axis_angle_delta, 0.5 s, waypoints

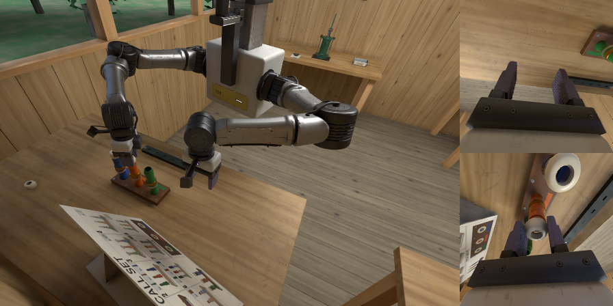R 599 -23 162, 3 -5 -100, -73 -68 1, 35. L 523 246 200, 0 0 -100, 21 -98 0, 60. Base. Camera 825 552 692, -61 -43 -67, -62 78 6

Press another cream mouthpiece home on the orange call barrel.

right position: -0.1 0.0 -0.3; rotation: 0.76 0.65 0.00 3.2; gripper: 5.0
left position: 0.0 0.0 -0.1; rotation: -0.43 0.35 0.83 0.7
base: 0.0 0.0 0.0
